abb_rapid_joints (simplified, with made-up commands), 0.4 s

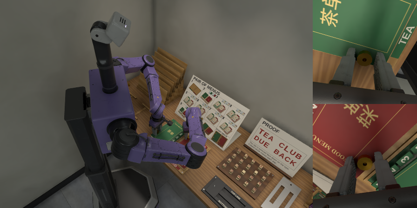R joints 73 18 79 87 49 87 147, 464 -14 50, 0 1 -100, -98 18 0, 34. L joints 65 38 75 128 -96 -95 -111, 281 76 52, 0 0 -100, -82 -57 0, 34. Torso joints 832. Base. Camera 67 -757 1177, 17 68 -72, 97 -24 0
T_ROB_R: MoveAbsJ [73.1,18.5,79.5,87.1,48.8,87.5,147.4], v10, fine, tool0;
T_ROB_R: g_MoveTo 33.6;
T_ROB_L: MoveAbsJ [65.3,38.0,74.8,127.7,-95.7,-95.2,-111.1], v10, fine, tool0;
T_ROB_L: g_MoveTo 34.0;
Set_torso [832.2];
Set_base [0.0,0.0,0.0];

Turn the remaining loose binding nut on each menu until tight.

T_ROB_R: MoveAbsJ [79.3,16.9,72.1,86.8,57.4,81.4,93.0], v80, fine, tool0;
T_ROB_L: MoveAbsJ [63.0,38.6,76.9,127.8,-96.0,-96.7,-53.6], v30, fine, tool0;
Set_base [0.0,-0.1,0.0];
